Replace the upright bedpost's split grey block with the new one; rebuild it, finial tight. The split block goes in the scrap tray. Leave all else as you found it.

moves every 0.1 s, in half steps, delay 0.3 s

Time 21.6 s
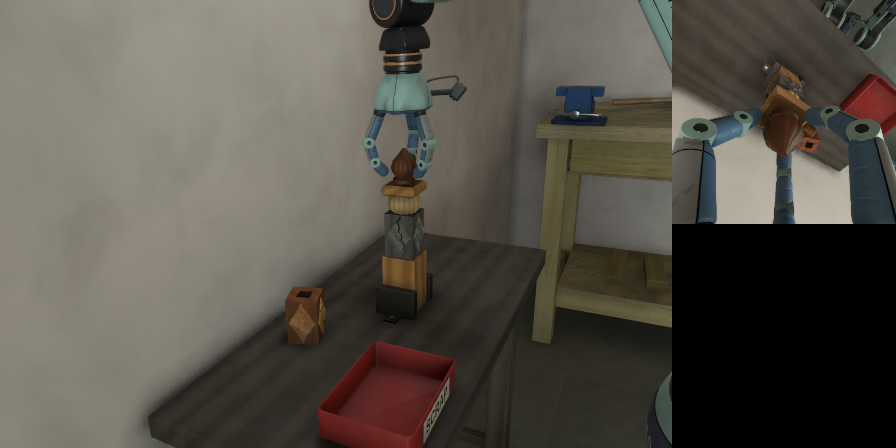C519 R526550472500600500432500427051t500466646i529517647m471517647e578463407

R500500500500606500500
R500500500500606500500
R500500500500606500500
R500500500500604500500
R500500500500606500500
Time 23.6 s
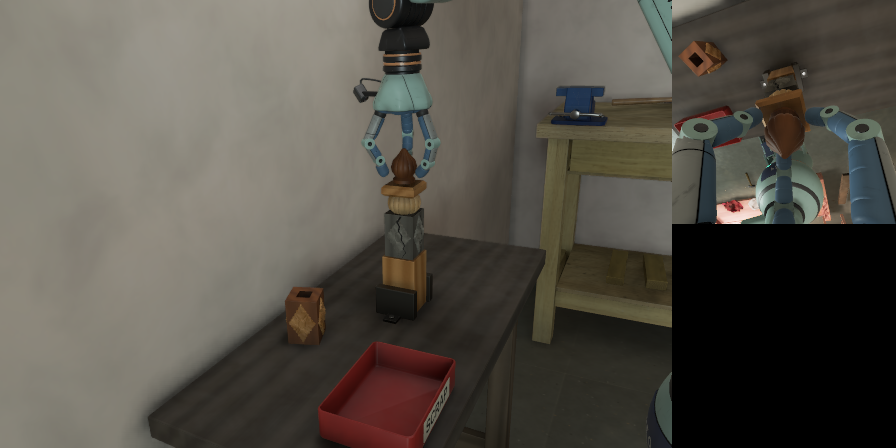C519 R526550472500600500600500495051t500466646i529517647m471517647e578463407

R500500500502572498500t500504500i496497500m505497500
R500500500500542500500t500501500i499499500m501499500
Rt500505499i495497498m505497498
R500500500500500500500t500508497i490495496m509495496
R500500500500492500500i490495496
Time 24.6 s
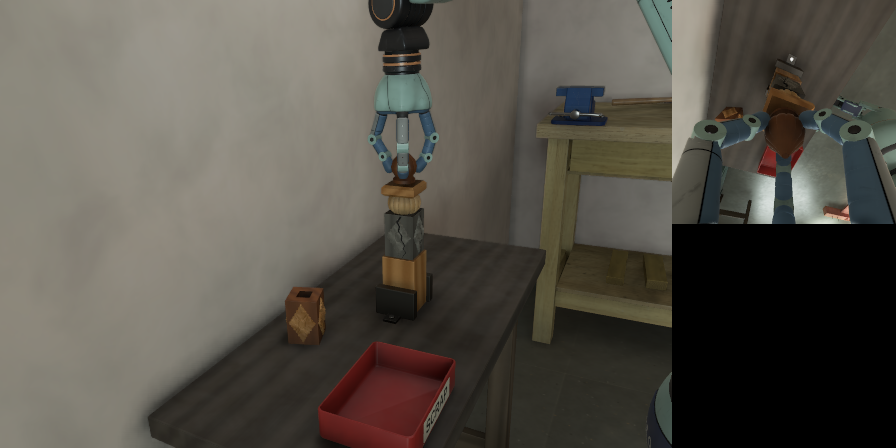C519 R526551472500600500584500446036t500475646i523513646m477513646e578463407

R500498500498398500500
R500498500498396500500t500509496i489493495m512495495
R500498500500398500500t500510496i488492494m514494494
R500498500500398502500i487491494
R500498500498398502500m515493494
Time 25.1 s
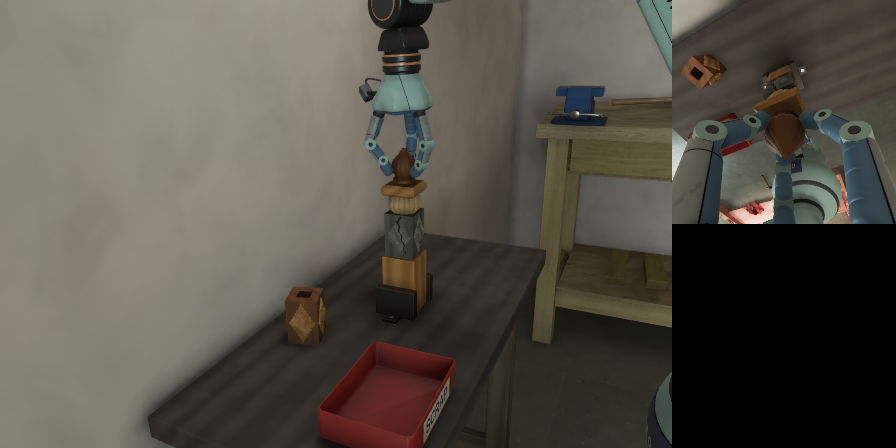C519 R526550472500600500596500529035t500475646i523514646m477513646e578463407

R500498500498396500500
R500498500500396500500
R500498502500398500500
R500496502498396500500
R500498500498398500500
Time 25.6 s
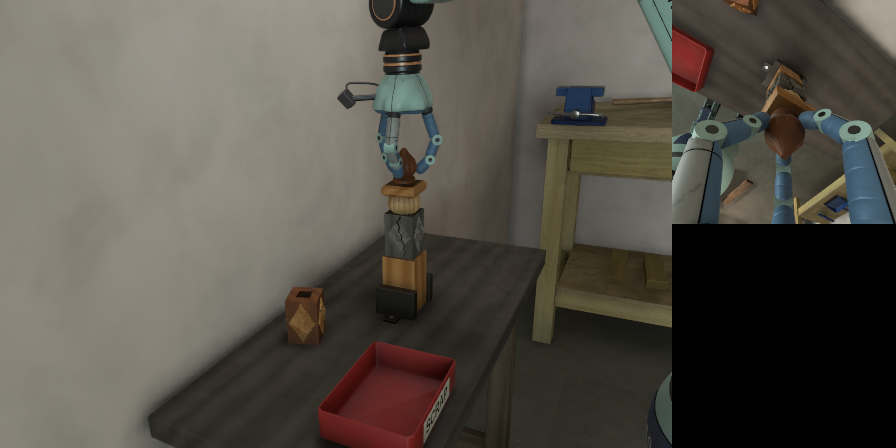C519 R526550472500600500520500598035t500476646i522513646m477513646e578463406

R498498500500398500500
R498496500500396500500m515495494
R498498500498396500500
R498498500498398500500
R498496500500398500500
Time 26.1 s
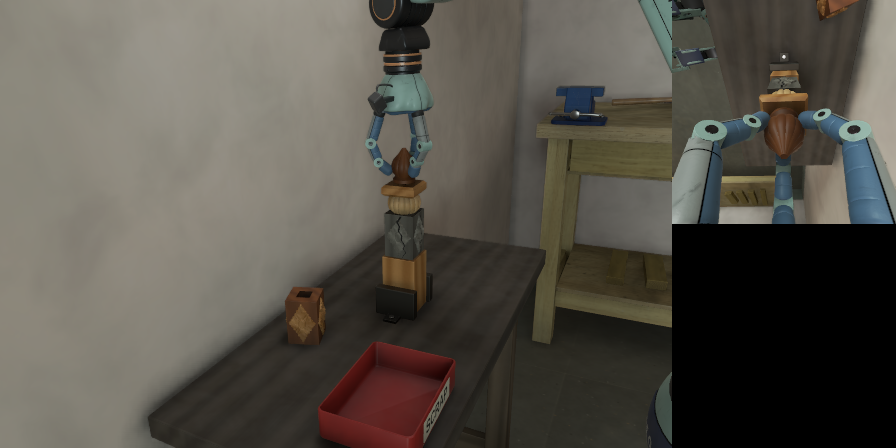C519 R526550472500600500437500577035t500475646i522513646m477512646e578463407

R498498500500398500500
R498498500498398500500
R498496500498398500500
R498498500498398500500
R498498500500398500500
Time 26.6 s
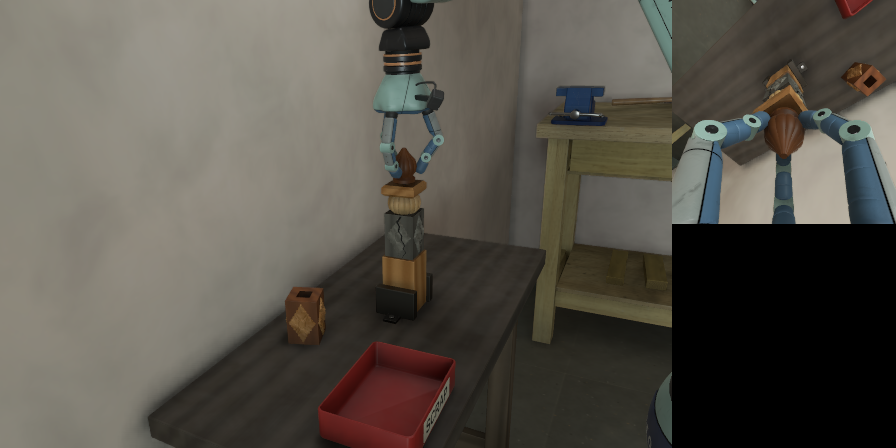C519 R526550472500600500400500491035t500475646i522512646m478512646e578463407

R498496498500398500500
R498496498498396500500
R498496500498396500500
R500496498498396502500
R500494498500398500500
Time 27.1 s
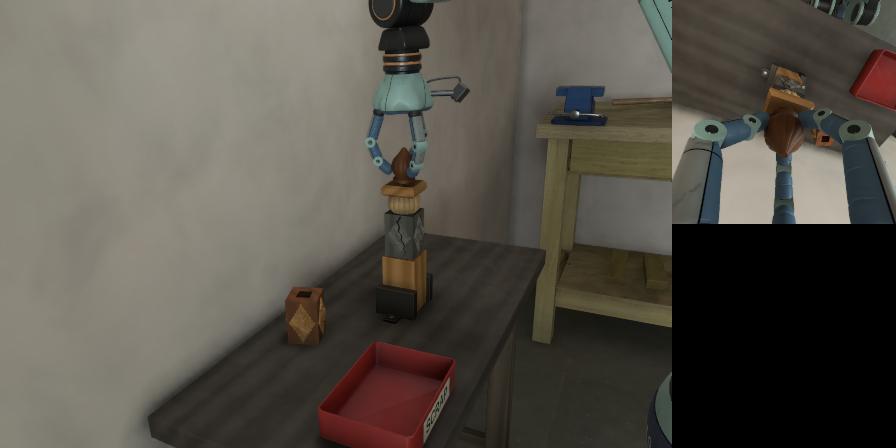C519 R526550472500600500460500408035t500475646i523512646m478513646e578463407

R500494500500404500500
R500492498500424500500
R500492498500452500500t500511496i486493495m513494495
R500492500500476500500
hold
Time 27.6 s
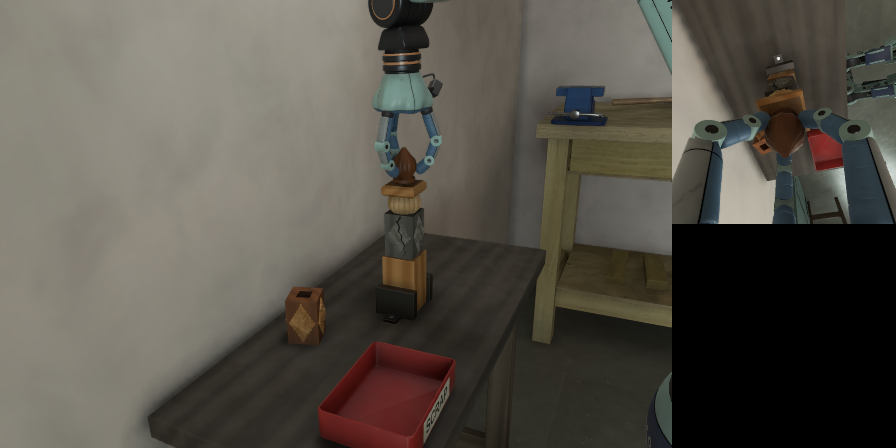C519 R526550472500600500537500407035t500475646i523512646m478513646e578463406

hold
R500494498500504500500t500508497i489494496m511495496
R500494498500510500500t500503499i496498499m504498499
R500494498500526500500t500499500i501501500m499500500
R500494498500544500500t500497500i502502500m497501500
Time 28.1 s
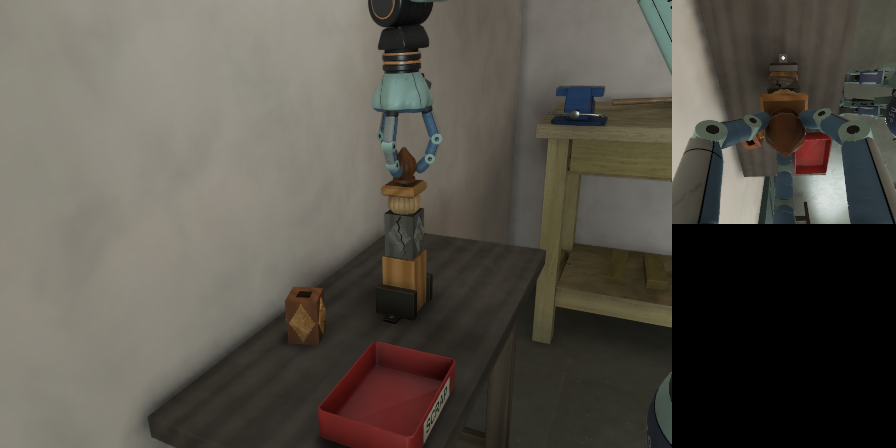C519 R526550472500600500546500411035t500475646i523513647m478513647e578463407

R500496498500570500500t500495499i503503499m495502499
R502500500500592500500t500493500i504504499m493503500
R502502500500602500500t500494500m495502500
R500502500502606500500t500497500i502501500m498501500
R500500500502606498500
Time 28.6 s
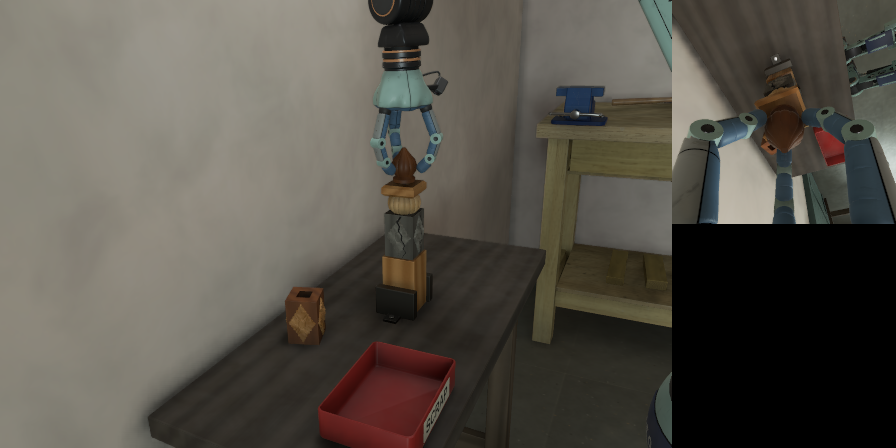C519 R526549472500600500495500400046t500469646i527516647m473515646e578463406

R500500500500606500500t500501500
R500502500500606500500
R500502500500606500500
R500500500500604500500
R500500500502604500500
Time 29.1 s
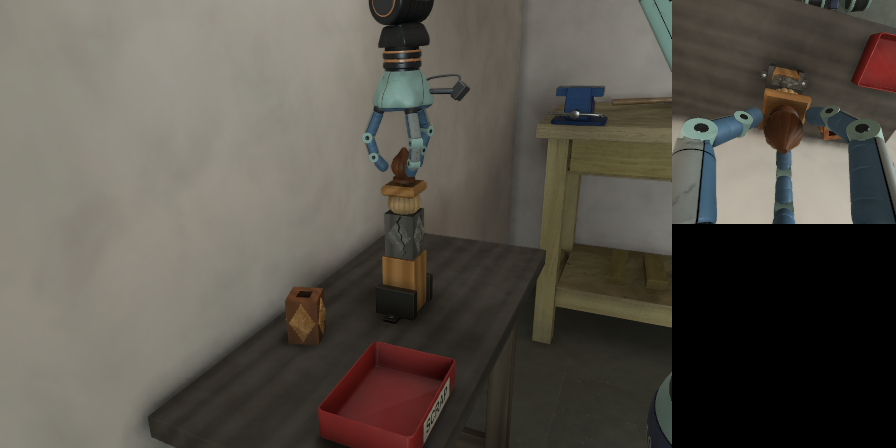C519 R526549472500600500413500451051t500467647i529517647m471516647e578463406

R500500500502606500500
R500500500500606500500
R500500500500606500500
R500500500500606500500
R500500500500606500500
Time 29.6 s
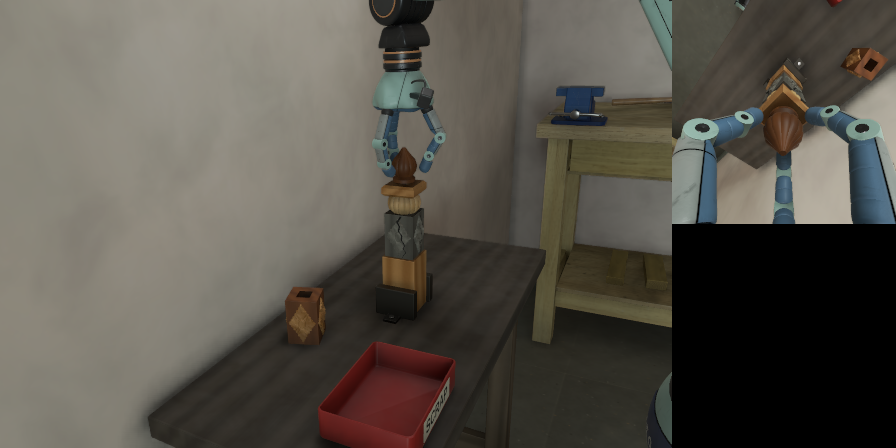C519 R526549472500600500417500555051t500467647i529517647m471516647e578463406

R500502500502606500500
R500502500502604500500
R500500500500604500500
R500500500500606500500
R500500500502604500500
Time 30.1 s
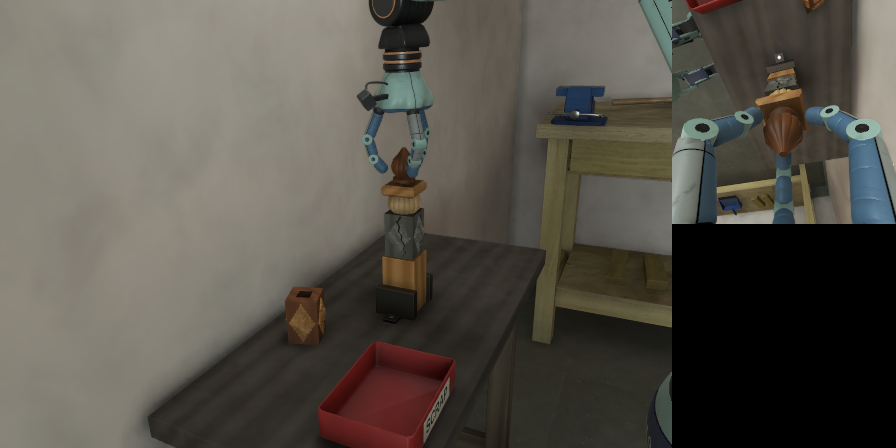C519 R526550472500600500492500600051t500467647i529517647m471516647e578463406

R500500500502606500500
R500500500500604500500
R500500500500606500500
R500500500500606500500
R500500500502606498500
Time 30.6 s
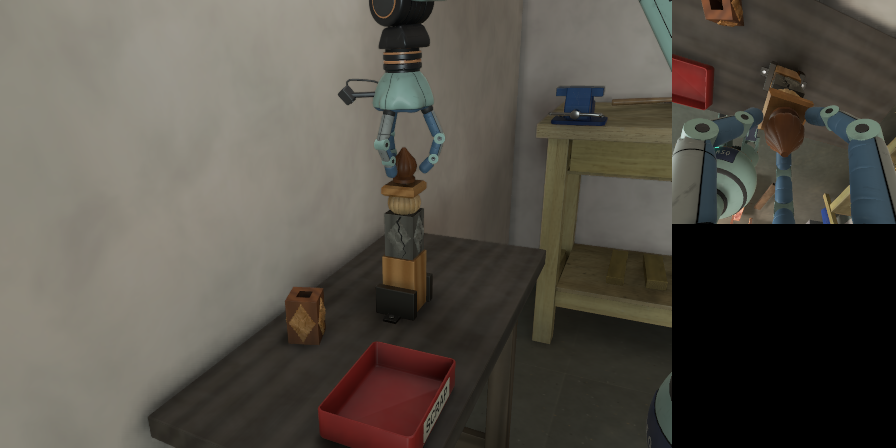C519 R526550472500600500585500552051t500467647i529517647m471516647e578463407

R500500500502606498500t500505500i495497500m504498500
R500500500502604500500
R500500500500600500500t500505500i495497500m504498500
R500500500500574500500t500505500i495497500m504498500
R500502500500544500500t500505500i496498500m504498500
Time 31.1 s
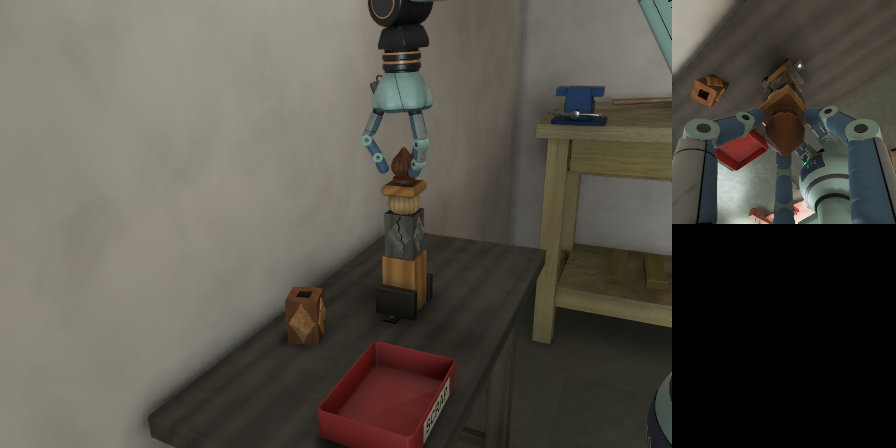C519 R526550472500600500590500457043t500471647i525514647m474515646e578463406

Rt500501500i498499499m501500500
R500500500500500500500t500503498i493497497m505497498
R500500500500490500500t500507497i489495495m509494496
R500500500500484500500t500510496i486493494m512492495
R500498500500466500500
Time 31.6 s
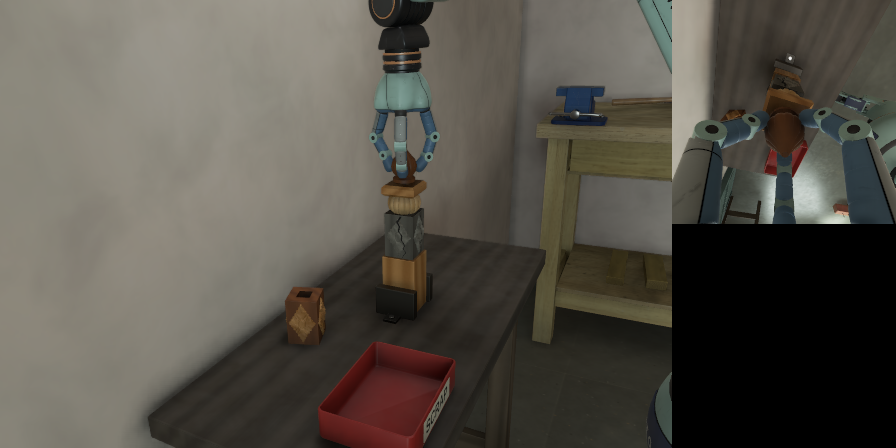C519 R526550472500600500575500434037t500474646i524513647m477514646e578463407

R500498498500442500500t500506498i491495497m509496497
R498498498500420500500
R500498500500404500500
R500498500498400500500t500507497i489494495m510495496
R500498500498398500500t500509497i488493495m512495495
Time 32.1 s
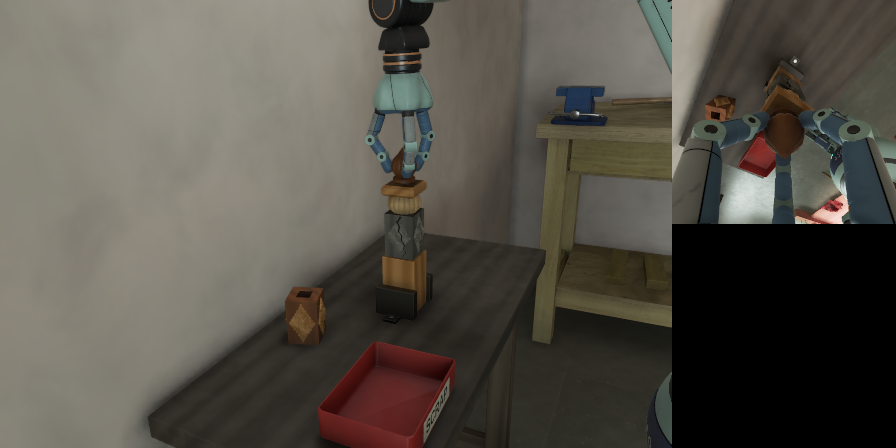C519 R526550472500600500596500472036t500475646i523513646m477513646e578463407

R500498500500398502500t500510496i487492494m513494494
R500498500500396502500
R500498500498398500500
R500498500498398500500
R500498500500398500500
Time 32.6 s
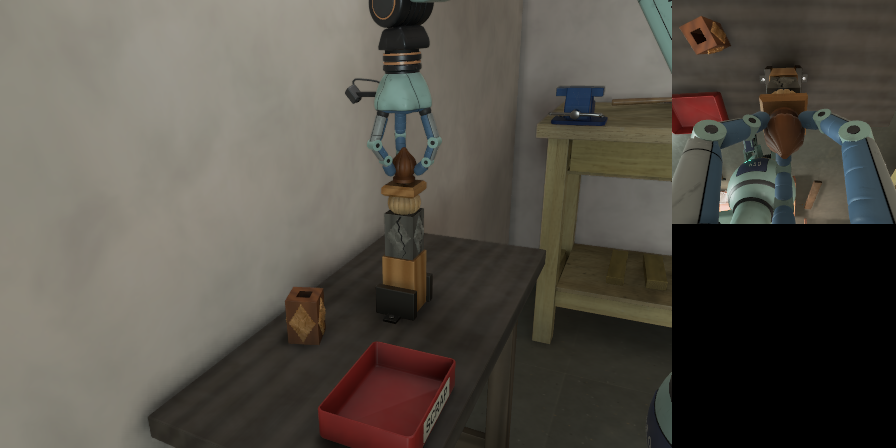C519 R526550472500600500577500563035t500475646i522513646m477513646e578463406

R500496500500398500500
R500496500498396500500
R500498500498398500500
R500498500500398500500
R500496500500396500500
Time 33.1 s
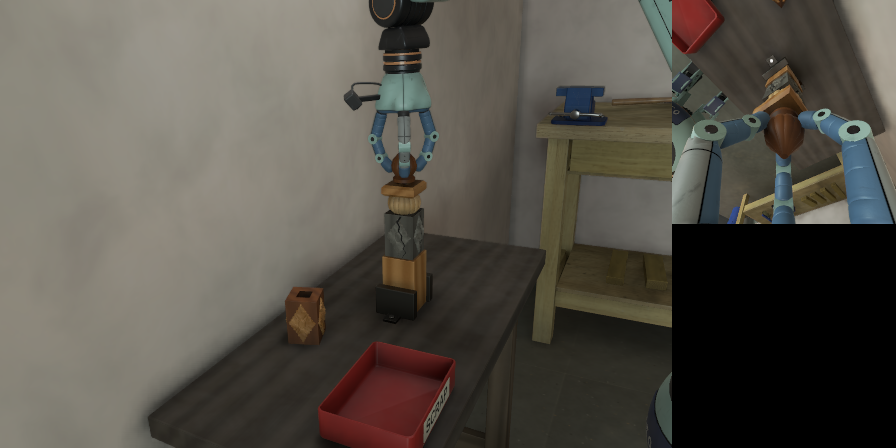C519 R526550472500600500491500600035t500475646i522513646m477513646e578463407

R498496500498396500500
R498498500498398500500
R500498500498398500500i488492495m514495495
R500496500500396500500
R498496500500398500500
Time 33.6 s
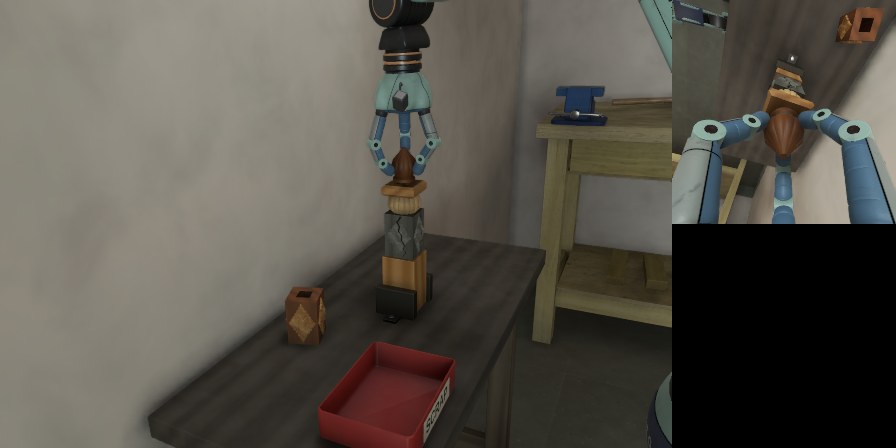C519 R526550472500600500413500548035t500475646i522512646m477512646e578463407

R498498500498398500500
R498498500498396500500
R498496500500396500500
R500496500500398500500
R500498500500398500500
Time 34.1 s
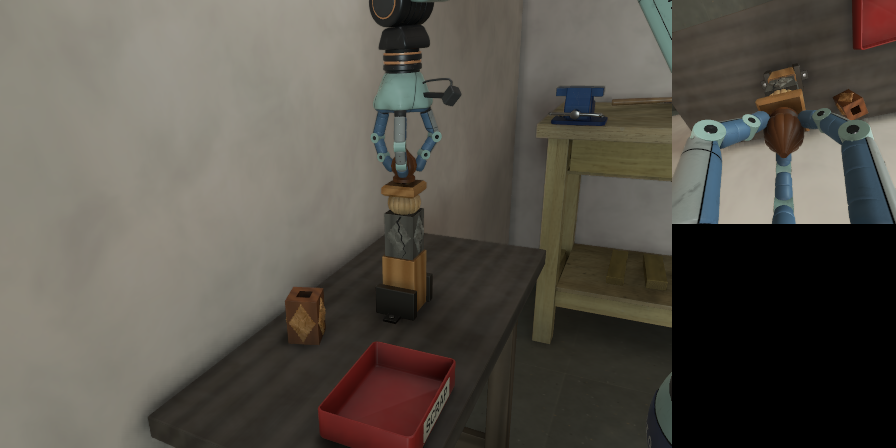C519 R526550472500600500411500454035t500474646i523512646m478513646e578463407

R498496500500396500500
R498494498500396500500
R500494500498398500500
R500494500498402500500
R500494498500424500500
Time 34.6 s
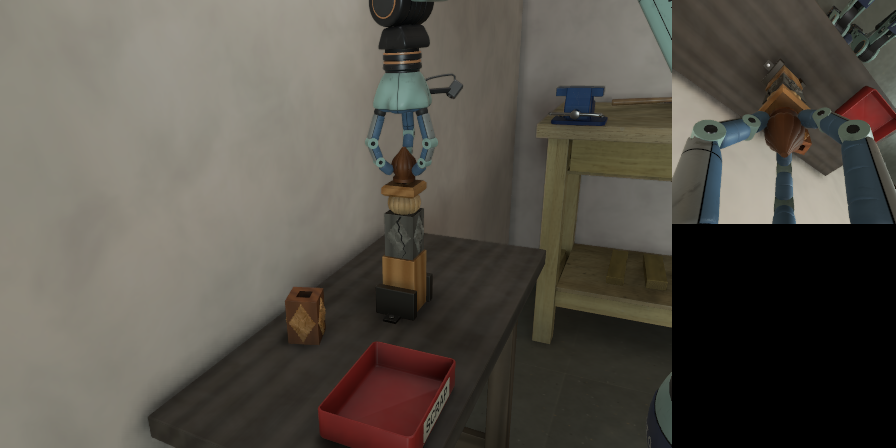C519 R526550472500600500488500401035t500475646i523512647m478513646e578463406

R500492498500452500500
R500492500500478500500
hold
hold
R500494498500504500500t500507497i489494495m510495496
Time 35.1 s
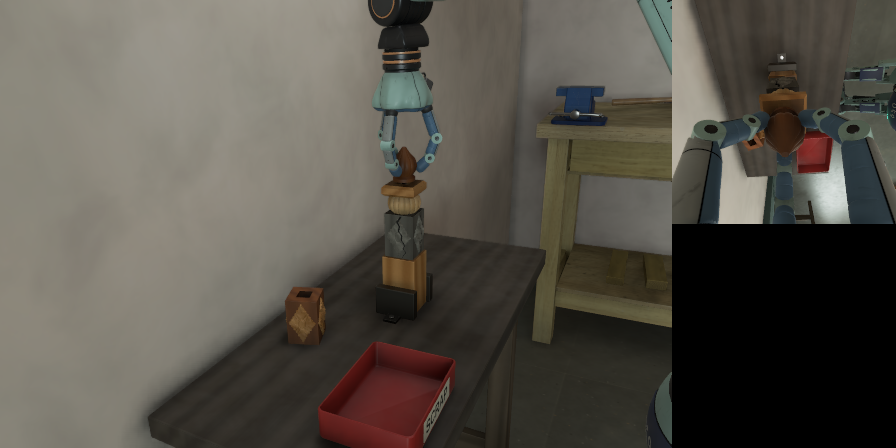C519 R526550472500600500546500411036t500475646i523512647m478513646e578463407

R500494498500508500500t500502499i496498499m503498499
R500492500502524500500t500499500i501501500m499501500
R500494500502544500500t500497500i502502500m497502500
R500496498500570500500t500495500i503503500m496502500
R500500498500594500500t500494500i504504499m494502500
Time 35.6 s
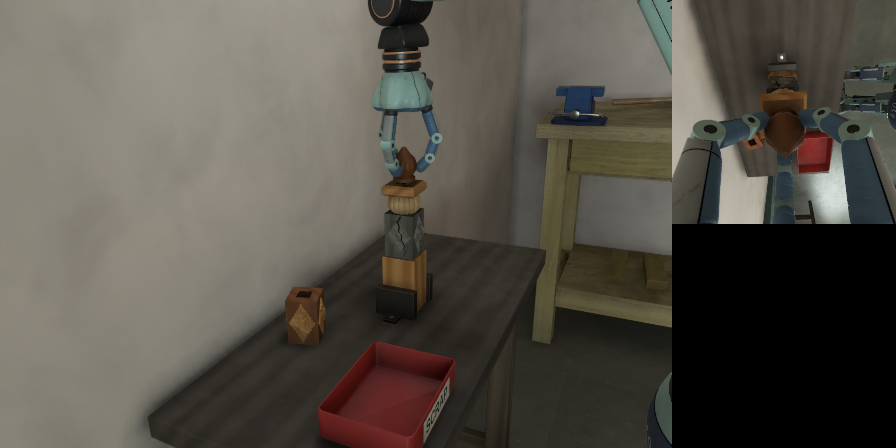C519 R526549472500600500538500408038t500474646i525512647m477514647e578463406

R500502500500602500500t500495500m496501500
R500502500500604500500t500498500i502502499
R500502500500604500500i500501500
R500502500502604500500
R502500500502606498500
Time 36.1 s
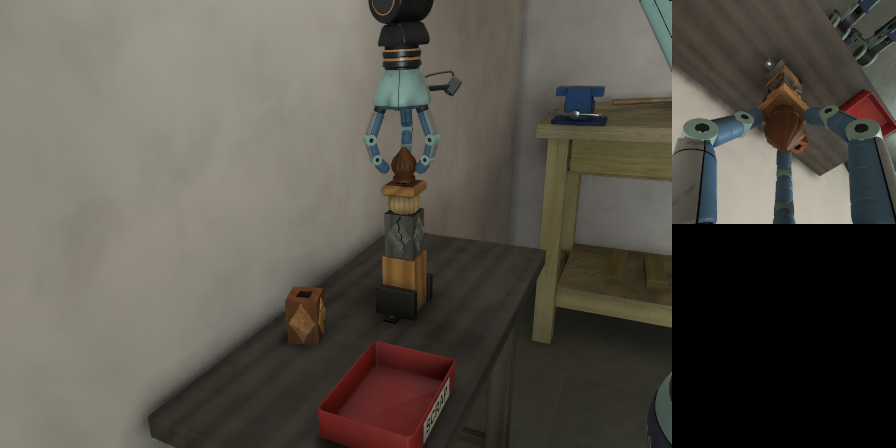C519 R526549472500600500447500415051t500467646i530517646m471516647e578463406

R500500500500604500500
R500500500500606500500
R500500500500606500500
R500500500500604500500
R500502500502604500500
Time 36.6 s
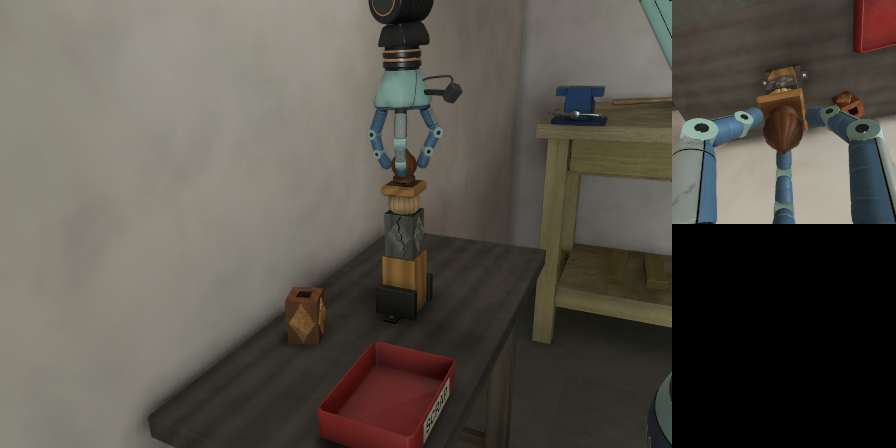C519 R526549472500600500401500489051t500467646i529517647m471516647e578463406

R500502500502606500500
R500500500500606500500
R500500500500606500500
R500500500502604500500
R500500500502604500500
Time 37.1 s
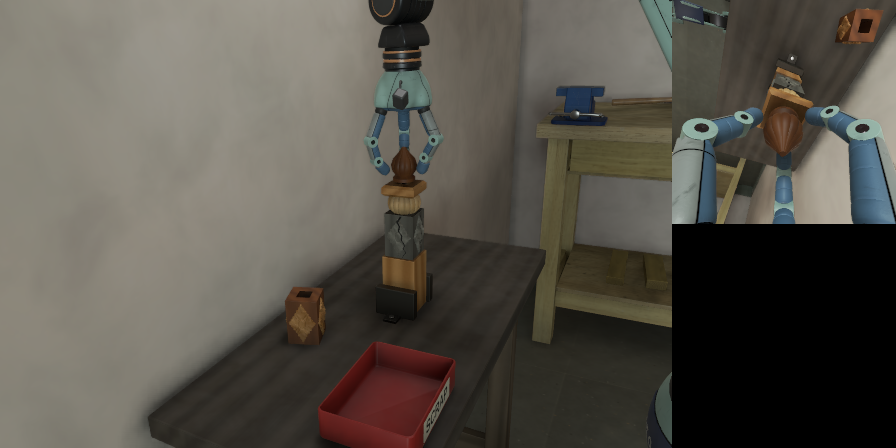C519 R526549472500600500437500578051t500467646i529517647m471516647e578463406

R500500500500604500500
R500500500500604500500
R500500500502604500500
R500500500502606500500
R500500500500604500500
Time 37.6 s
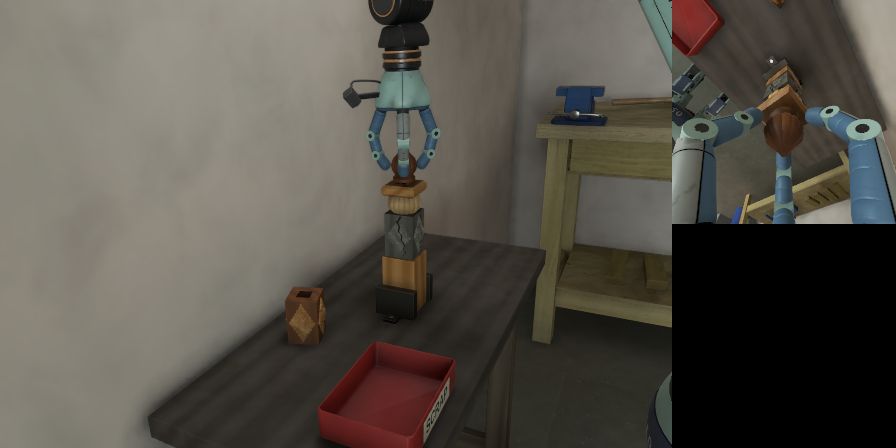C519 R526549472500600500531500595051t500467646i529517647m471516647e578463407

R500502500500606500500
R500502500502606500500
R500500500502606500500
R500500500500604500500t500505500i496497500m504498500
R500500500500604500500t500510500
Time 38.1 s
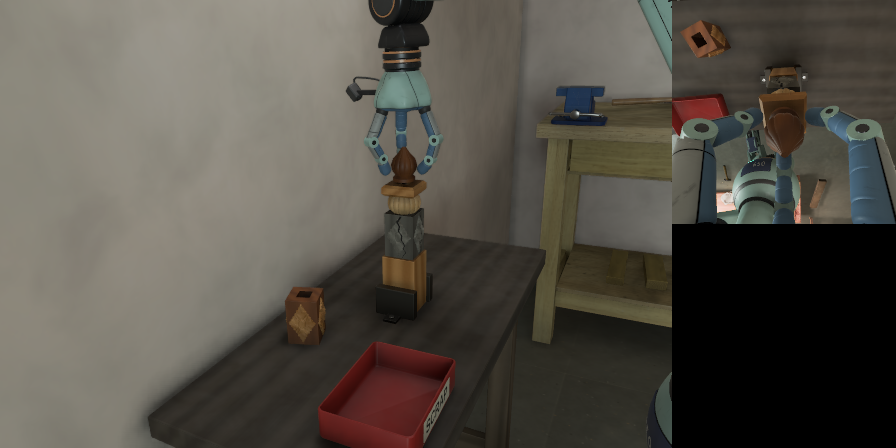C519 R526550472500600500597500524051t500467646i529517647m471516647e578463407

R500500500502600498500t500504500i496497500m504498500
R500500500502574498500t500504500i495498500m504497500
R500500500500544500500t500499500i495498500m504497500
Rt500502499i497499499m502499499
R500500500500500500500t500505498i493497497m506497497
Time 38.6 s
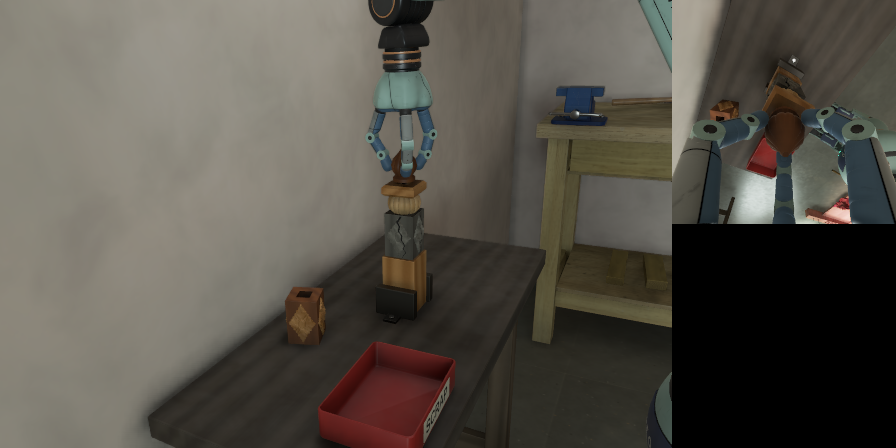C519 R526550472500600500577500436039t500473647i525514647m476514647e578463406

R500500500500492500500t500509497i489494495m510494495
R500500500500484500500t500509497i489494495m511494495
R500498500500464500500t500506498i491495497m509495497
R500498498500442500500i492495497m509496497
R500498500500420500500
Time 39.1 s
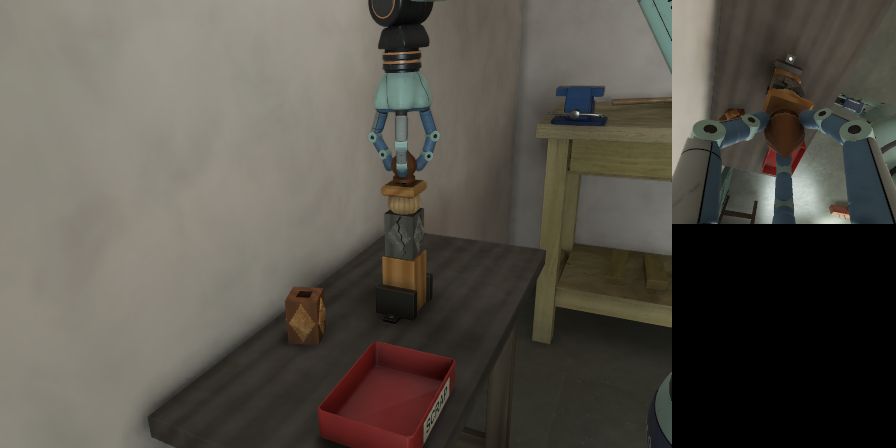C519 R526550472500600500578500438036t500475646i523513646m477513646e578463407

R500498500498404500500
R500498500498400500500
R500498500498398500500t500508497i489494495m511495495
R500500500498398500500t500509497i488493495m512494495
R500500500500396502500i487493495m513493495
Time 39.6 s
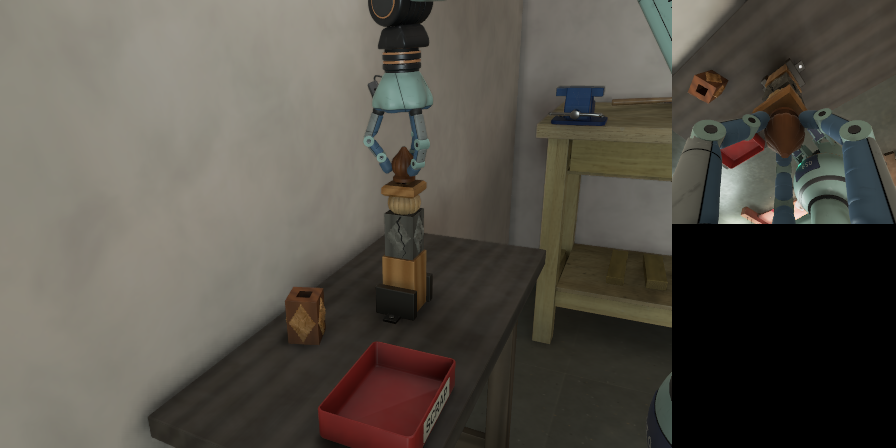C519 R526550472500600500600500509036t500475646i523513646m477513646e578463407

R500500500500396502500m512494495
R500498500498398500500
R500500500498398500500
R500500500500398500500
R500500500500396500500
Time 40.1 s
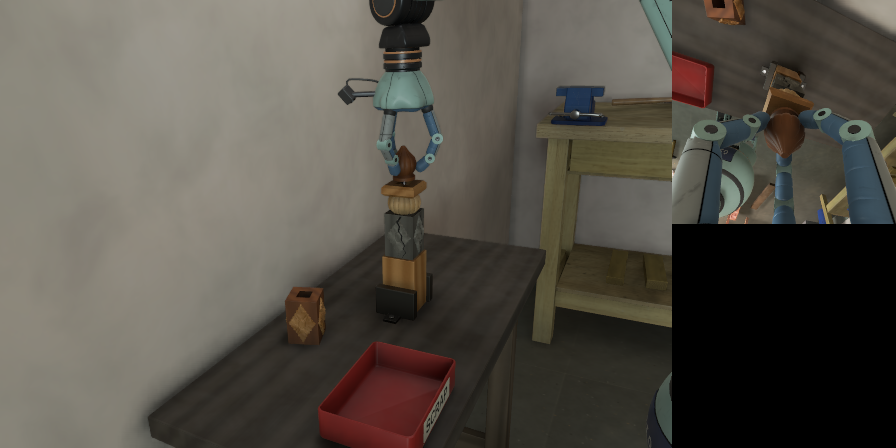C519 R526549472500600500539500592035t500475646i523513646m478513646e578463407

R500500500498398500500
R500500500498396500500
R500500500500398500500
R500498500500398500500
R498498500498398500500
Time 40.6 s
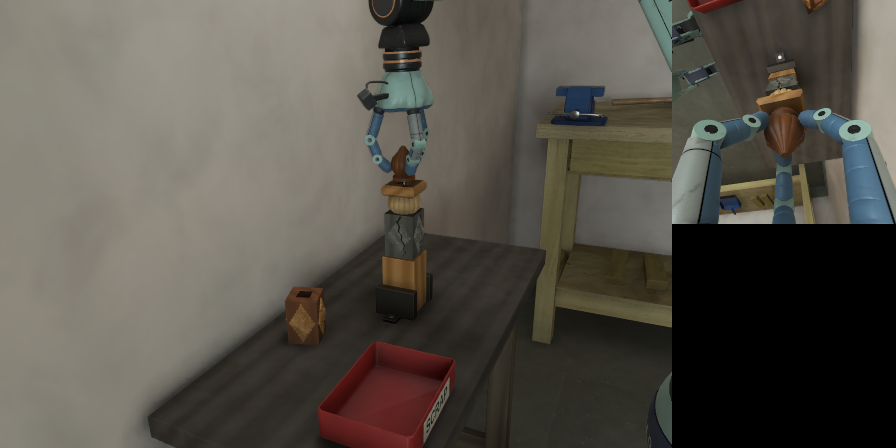C519 R526549472500600500445500584035t500475646i523513646m478513646e578463407

R500500500498396500500
R500500500498398500500
R500500500500398500500
R500500500500396500500
R500500500498398500500
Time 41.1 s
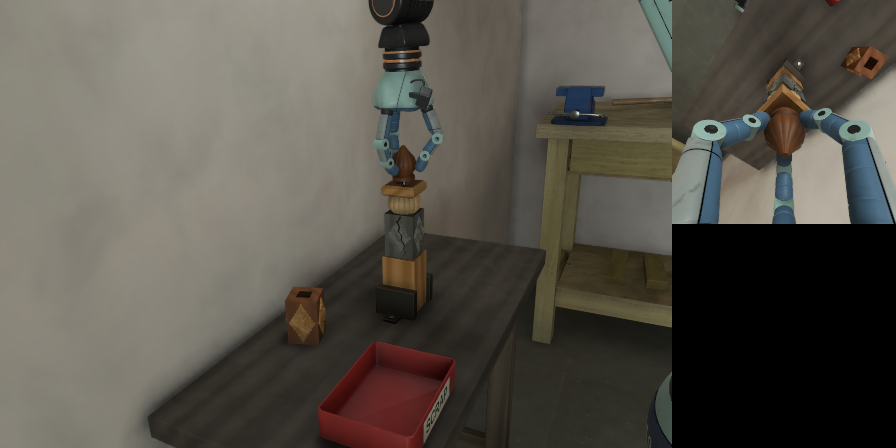C519 R526549472500600500400500502035t500475646i523512646m478513646e578463407

R498500500498398500500t500510496i487494494
R498500500500398500500
R500498500500398500500
R500498500498396500500
R500498500498398500500
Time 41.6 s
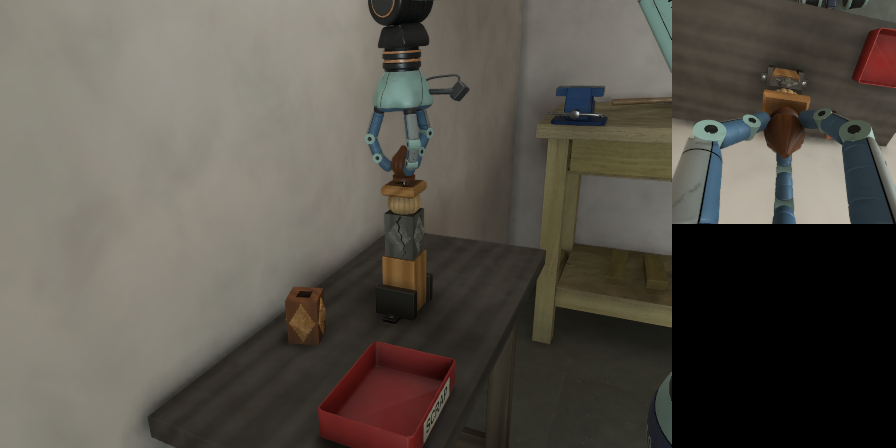C519 R526549472500600500435500424035t500475646i523513646m478513646e578463406

R500498500498398502500
R500496500500400502500
R500496500500426500500
R500498498500454500500
R500500500500476500500
